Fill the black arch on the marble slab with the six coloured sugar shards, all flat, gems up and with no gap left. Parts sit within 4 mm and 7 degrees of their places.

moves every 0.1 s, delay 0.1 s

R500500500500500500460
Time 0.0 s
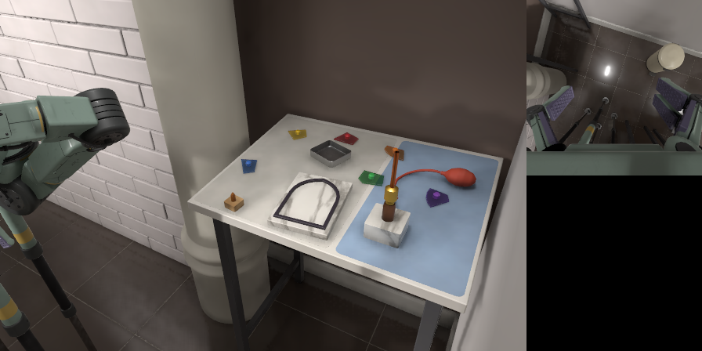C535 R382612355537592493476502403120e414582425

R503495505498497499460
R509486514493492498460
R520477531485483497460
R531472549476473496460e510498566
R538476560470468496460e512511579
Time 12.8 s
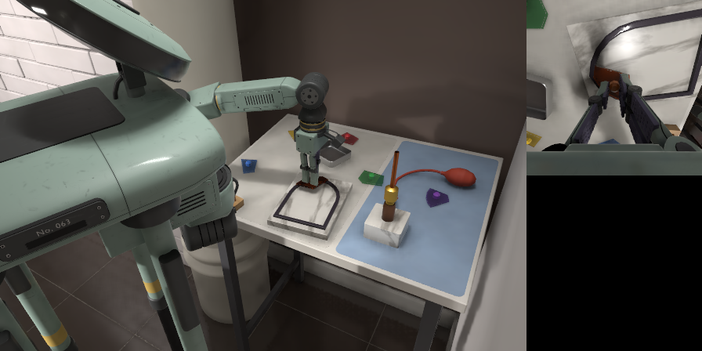C535 R522658474500600500444500417016e435613492

hold
hold
R500501500
R500502499
R500504499
R500504500
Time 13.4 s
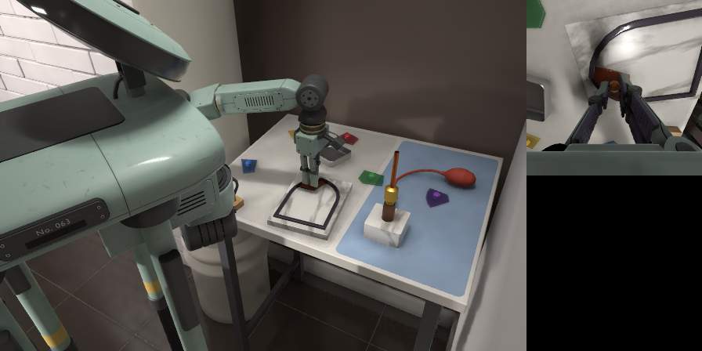C535 R522659473500600500444500417016e435614492

R500504500
R500503500
R500502501
R500502502
hold
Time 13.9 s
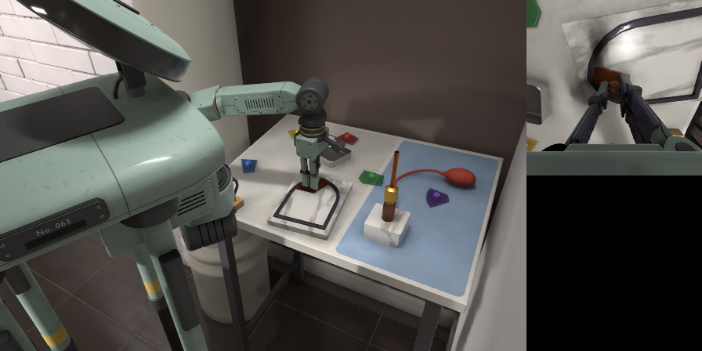C535 R522661473500600500444500417016e435615493

R500501501
hold
hold
R500501501500500500512
hold
hold
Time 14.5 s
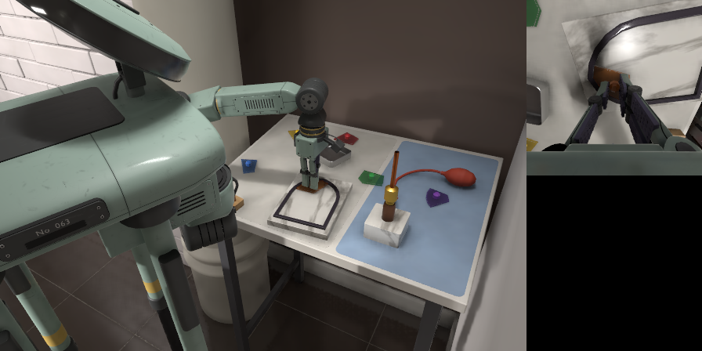C535 R521661474500600500444500417017e435615493

hold
hold
hold
R501498500
R500494500
R498489501e497491497
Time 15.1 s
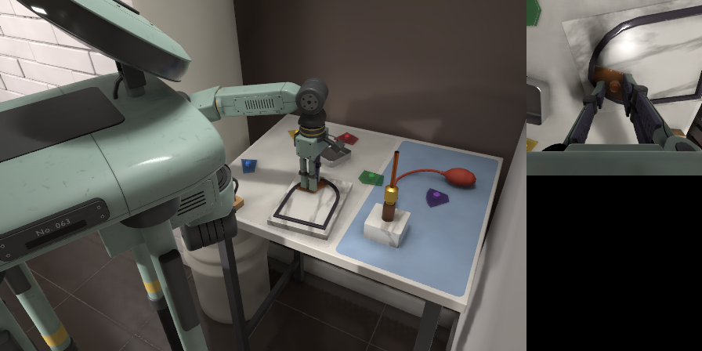C535 R522661474500600500444500417028e435615493

R495484504e491479492
R484482513500499500506e479481488
R468482527e463494485
R454486539e451495477
R447492544e448498473
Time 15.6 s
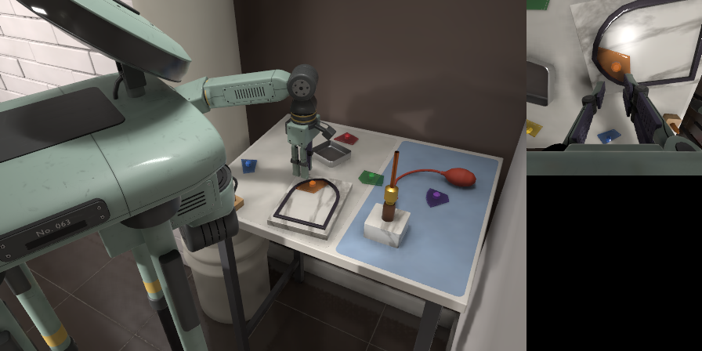C535 R514653480500600500445500417032e426609488

R445496546500499500500e453499471
R446500546e459497470
R450504542e467502475
R454509538501499501500
R469514526
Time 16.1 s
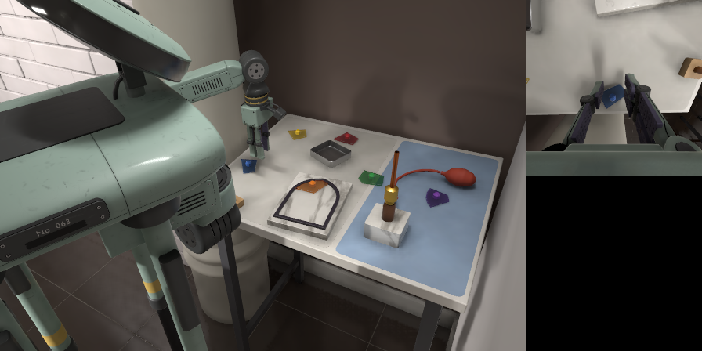C535 R484651504501600499446500416034e401609472

R486516512
R497514503
R500511500
R501507500
hold
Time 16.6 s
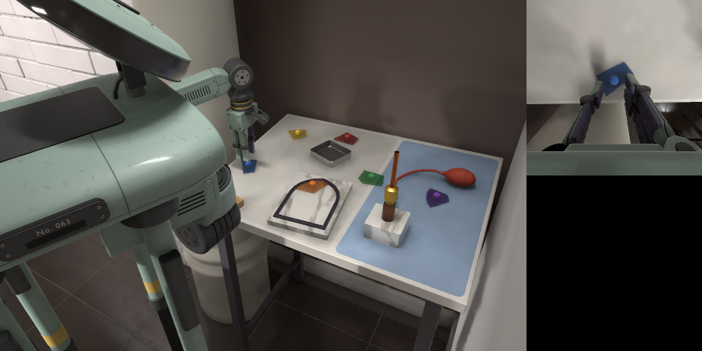C535 R476658510500600500446500416034e397614469

hold
R500500500
hold
R500503500
R500508500
R500511500
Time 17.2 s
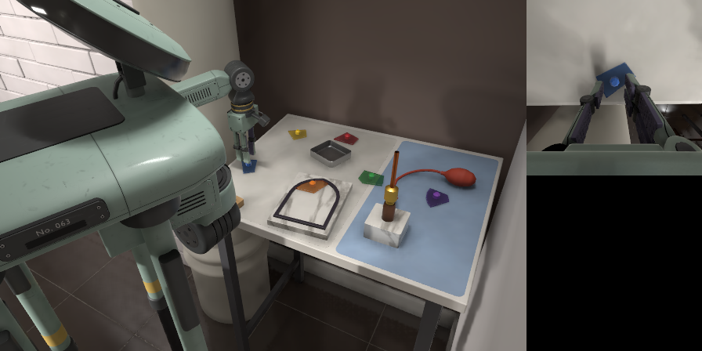C535 R476659511500600500446500416034e397614469

R500511500
R500510500
R500507500
R500505500
hold
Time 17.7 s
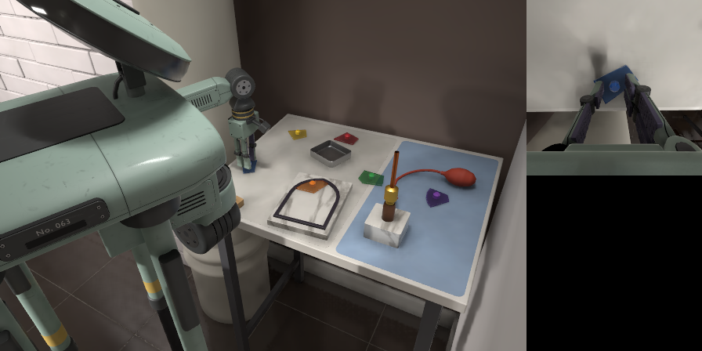C535 R476665511500600500446500416034e396617470

hold
R500500500500500500466
hold
hold
hold
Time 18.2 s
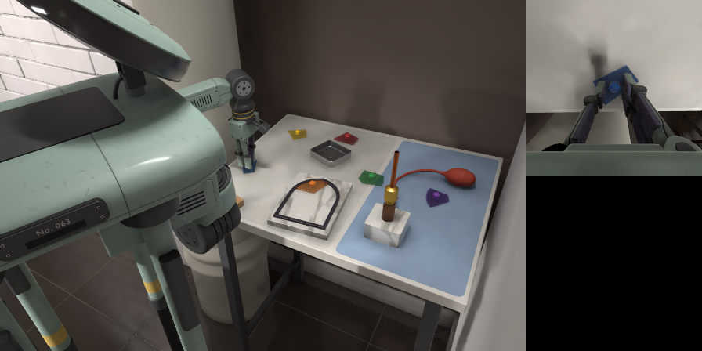C535 R476665510500600500446500416022e396617470

hold
hold
hold
hold
hold
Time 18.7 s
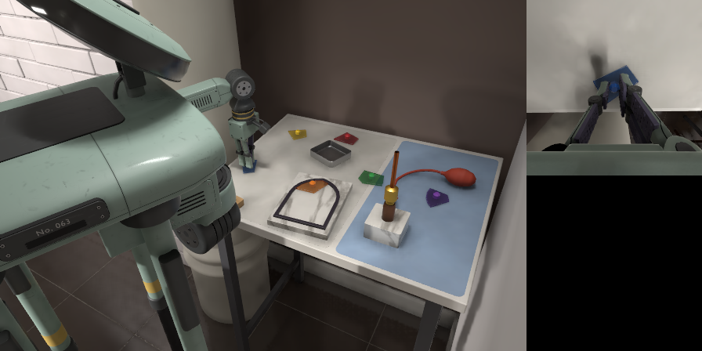C535 R476665510500600500446500416016e396617470

hold
R500495500
R500490500
R501483498500499500500
R504478494500497500500
R511476481500492500500
